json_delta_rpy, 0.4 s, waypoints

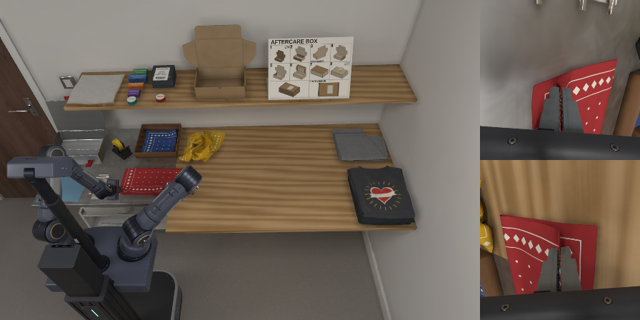R 451 -318 838, 63 -5 -77, -78 -1 -63, 2. L 460 43 839, 64 -1 -77, 77 -2 64, 2. Base. Camera -740 -713 2449, 66 3 -75, 1 -100 -3

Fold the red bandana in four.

{"right": {"position": {"x": -5.2, "y": 0.1, "z": -13.8}, "rotation": {"roll": -0.1, "pitch": -1.8, "yaw": 0.2}, "grip": 0.00}, "left": {"position": {"x": -6.3, "y": -0.4, "z": -14.3}, "rotation": {"roll": -0.5, "pitch": -1.9, "yaw": 0.0}, "grip": 0.00}, "base": {"forward": -0.2, "left": 0.0, "turn_left": 0.0}}
